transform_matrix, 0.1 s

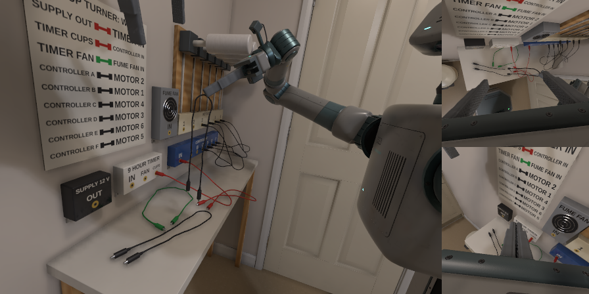R 569 -26 407, 67 47 -58, 57 -82 0, 2. L 594 163 514, 18 -49 -85, 0 -87 50, 128. Base. Camera 336 510 403, 31 -92 -25, -93 -34 10
right matrix: 0.473 0.574 0.668 0.569 0.327 -0.819 0.471 -0.026 0.818 -0.004 -0.575 0.407; gripper: 0.002
left matrix: 0.984 0.003 0.176 0.594 0.091 -0.866 -0.492 0.163 0.151 0.501 -0.852 0.514; gripper: 0.128
base: 0.000 0.000 0.000

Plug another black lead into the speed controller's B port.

right matrix: 0.473 0.574 0.669 0.569 0.327 -0.819 0.472 -0.026 0.818 -0.004 -0.575 0.407; gripper: 0.000
left matrix: 0.984 0.003 0.176 0.594 0.091 -0.865 -0.493 0.163 0.151 0.501 -0.852 0.514
